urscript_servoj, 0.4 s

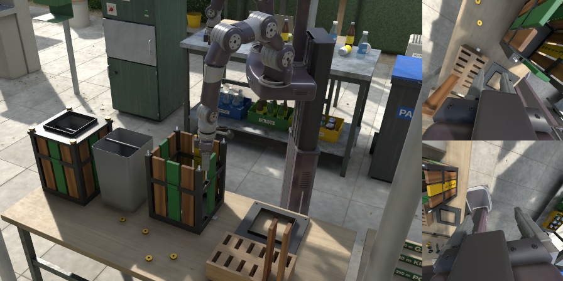R joints 22 9 17 132 0 22 -22, 301 -283 618, 0 0 -100, 0 -100 0, 94. L joints 37 38 44 89 3 8 -45, 331 391 418, 1 0 -100, -9 -100 0, 37. Torso joints 971. Base. Camera 347 1718 1323, -2 -86 -51, -100 1 2
servoj([0.3779, 0.1520, 0.2985, 2.3068, 0.0023, 0.3857, -0.3799]) # right
rq_move(0) # right
servoj([0.6450, 0.6704, 0.7753, 1.5452, 0.0459, 0.1433, -0.7817]) # left
rq_move(154) # left
set_torso([0.971])
set_base([0.000, 0.000, 0.0000])

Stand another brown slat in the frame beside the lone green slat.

servoj([0.3762, 0.1528, 0.2984, 2.3057, -0.0002, 0.3857, -0.3759]) # right
servoj([0.9026, 0.6848, 0.7584, 1.5394, 0.0329, 0.1510, -0.7238]) # left
set_base([0.000, 0.000, -0.0002])
